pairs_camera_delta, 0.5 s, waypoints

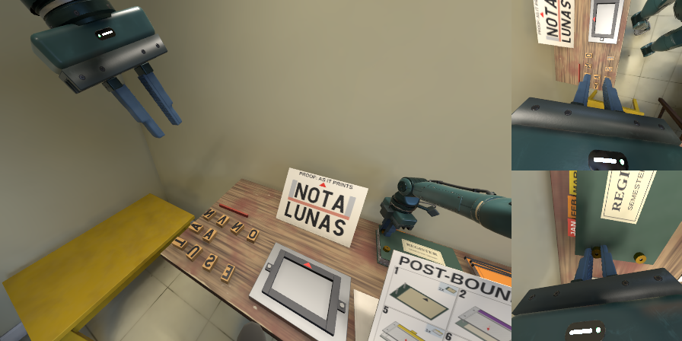R 494 228 648, -1 84 54, -12 53 -84, 16. L -140 -72 259, 32 70 64, -55 69 -47, 24. Base. Camera 591, 0 -84 -54

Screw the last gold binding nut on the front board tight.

R: position x=+0 y=+1 z=+1 rotation rx=-0.2 ry=+47.6 rz=+30.2 grip=-16 | base forward=+0 left=+0 turn_left=+0.0
